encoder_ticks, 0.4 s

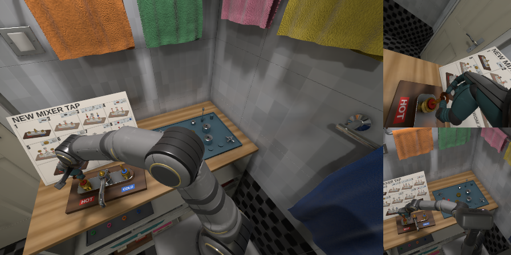R joints -30 23 15 91 -9 29 4, 446 372 113, 0 0 -100, 72 70 0, 10, tips 14 23 91, 15 54 92, 5 38 54. Torso joints 467. Base. Camera 13 123 624, 65 -32 -69, -45 -90 0
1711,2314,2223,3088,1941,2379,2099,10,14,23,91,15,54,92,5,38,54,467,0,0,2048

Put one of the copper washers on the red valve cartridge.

1709,2319,2221,3095,1938,2367,2101,0,15,27,90,16,49,91,5,38,54,467,0,0,2048
